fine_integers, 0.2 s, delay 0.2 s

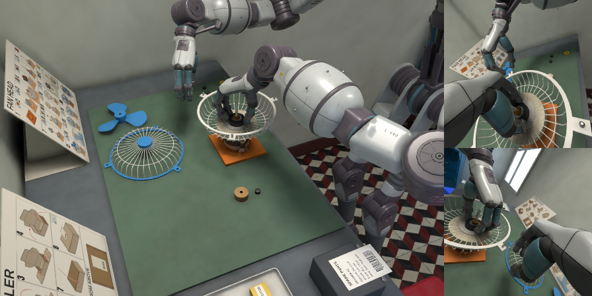R 657 -270 159, 10 18 -98, 55 81 20, 28, tips 21 34 153, 33 82 154, 9 83 154. L 554 -126 133, 0 1 -100, -65 76 0, 41, tips 22 -24 153, 34 -86 154, 9 -87 154. Base. Camera 943 701 844, -28 -68 -68, -92 40 -2
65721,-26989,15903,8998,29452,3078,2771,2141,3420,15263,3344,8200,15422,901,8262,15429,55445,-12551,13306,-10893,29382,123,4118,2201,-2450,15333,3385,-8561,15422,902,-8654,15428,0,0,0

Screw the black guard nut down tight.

65739,-27023,15888,9000,29460,3067,2828,2156,3467,15267,3346,8193,15424,874,8294,15414,55620,-12544,13398,-4495,31104,-157,2636,2313,-4446,14962,3269,-7873,15281,880,-7823,15161,0,8,-3
